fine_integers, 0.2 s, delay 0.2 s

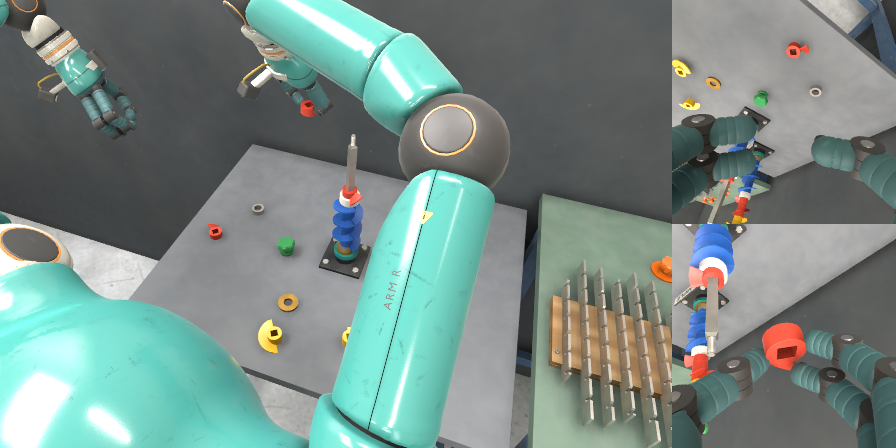R 542 117 371, 51 4 -86, 26 94 20, 17, tips 0 -18 145, 12 21 147, -12 11 145. L 404 419 279, 22 -45 -87, 71 69 -18, 32, tips 0 25 130, 12 -24 131, -12 -24 130. Base. Camera 16 -261 763, 59 36 -72, 55 -84 3
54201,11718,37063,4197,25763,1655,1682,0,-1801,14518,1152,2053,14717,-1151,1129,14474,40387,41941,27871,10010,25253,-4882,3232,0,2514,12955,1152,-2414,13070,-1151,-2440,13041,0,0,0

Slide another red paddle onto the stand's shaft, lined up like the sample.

56534,4805,36358,5950,25398,1292,218,0,-1140,14306,1151,1041,14434,-1151,1119,14478,40402,41910,27872,10014,25260,-4878,3281,0,2515,12962,1152,-2422,13062,-1152,-2450,13035,-11,-5,0
